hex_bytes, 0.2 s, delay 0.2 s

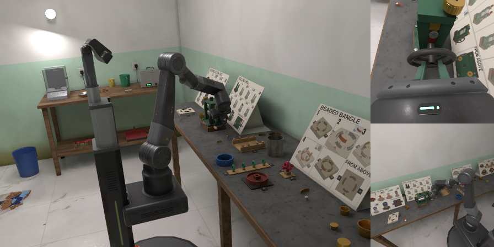R 153 597 1833, -5 69 72, 95 -20 26, 27. Base. Camera 688, -2 32 95, 100 8 0

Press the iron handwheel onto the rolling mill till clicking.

8307FF829800800800FF5800800800
